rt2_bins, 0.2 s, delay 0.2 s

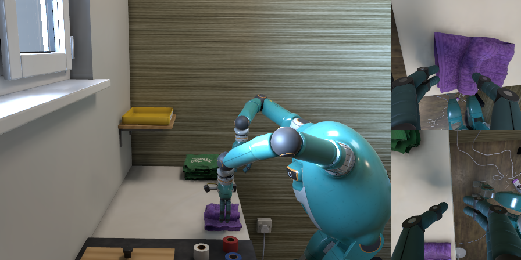R 363 -240 112, 0 0 -100, -100 -1 0, 29, tips 0 -24 145, 12 22 147, -12 22 147. L 475 167 62, 1 -23 -97, 0 -97 23, 62, tips 0 40 146, 12 -40 147, -12 -39 147. Base. Camera 595 1582 702, 0 -98 -21, -100 0 1

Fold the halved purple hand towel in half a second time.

0 128 128 128 128 128 128 196 128 128 128 128 128 128 128 128 128 128 137 129 134 128 128 132 128 129 127 128 128 128 128 128 128 128 128 128
